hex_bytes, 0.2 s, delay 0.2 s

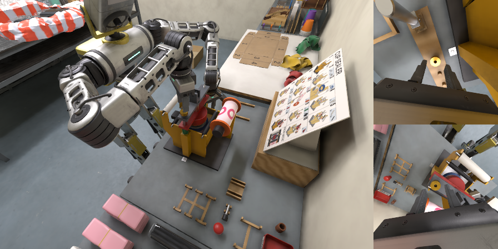R -32 419 475, 0 100 1, -35 0 93, 44. L 90 688 723, -1 100 0, -86 -1 -50, 44. Base. Camera 749, -3 74 67, 100 5 0

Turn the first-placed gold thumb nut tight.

80080080080080080099D7F68018E0800800800993800800800
